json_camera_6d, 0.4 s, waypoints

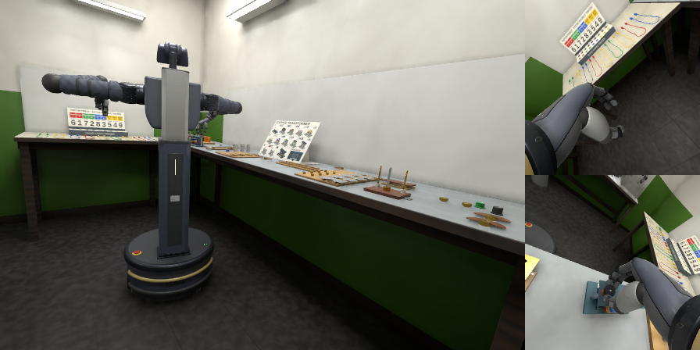R -511 -350 2030, -10 98 18, -91 -1 -42, 18, tips 15 30 124, 24 63 125, 6 62 125, -10 43 56, -22 42 50. L -1059 -410 1623, -8 98 19, 54 20 -82, 42, tips 15 -18 125, 24 -75 125, 6 -76 125, -10 -40 66, -21 -39 59. Base. Camera 1025, 8 -98 -19
{"right": {"position": [-0.511, -0.350, 2.030], "rotation": [0.410, 0.207, -0.888, -0.907, -0.014, -0.422], "gripper": 0.018, "thumb": [0.015, 0.030, 0.124], "index": [0.024, 0.063, 0.125], "middle": [0.006, 0.062, 0.125], "ring": [-0.010, 0.043, 0.056], "little": [-0.022, 0.042, 0.050]}, "left": {"position": [-1.059, -0.410, 1.623], "rotation": [0.837, -0.038, 0.545, 0.541, 0.205, -0.816], "gripper": 0.042, "thumb": [0.015, -0.018, 0.125], "index": [0.024, -0.075, 0.125], "middle": [0.006, -0.076, 0.125], "ring": [-0.010, -0.040, 0.066], "little": [-0.021, -0.039, 0.059]}, "base": [0.000, 0.000, 0.000]}

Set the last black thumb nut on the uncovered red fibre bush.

{"right": {"position": [-0.513, -0.347, 2.032], "rotation": [-0.092, 0.185, -0.979, -0.991, -0.112, 0.072], "gripper": 0.003, "thumb": [0.016, 0.043, 0.121], "index": [0.022, 0.056, 0.123], "middle": [0.006, 0.056, 0.122], "ring": [-0.011, 0.042, 0.056], "little": [-0.021, 0.041, 0.051]}, "left": {"position": [-1.059, -0.410, 1.623], "rotation": [0.837, -0.038, 0.545, 0.541, 0.205, -0.816], "gripper": 0.042, "thumb": [0.016, -0.018, 0.125], "index": [0.024, -0.075, 0.125], "middle": [0.006, -0.076, 0.125], "ring": [-0.010, -0.040, 0.066], "little": [-0.021, -0.039, 0.060]}, "base": [0.000, 0.000, -0.001]}
